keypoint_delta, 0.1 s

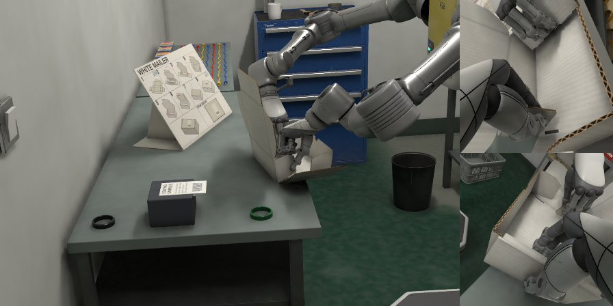R 115 667 1828, 1 100 0, 21 0 -98, 32, tips 15 29 134, 25 76 135, 7 78 134, -11 76 131. L 127 661 1626, -30 93 -21, 62 2 -79, 0, tips 17 -41 133, 18 -54 134, 7 -48 68, -11 -47 60. Base. Camera 1580, -2 35 94, 100 6 0

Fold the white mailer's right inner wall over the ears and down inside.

R497503500504499485498500516t500532488i498481494m500493498r500494499 L500500500500499501500499501t503467483i506527485m500500500r500500500 B500500500
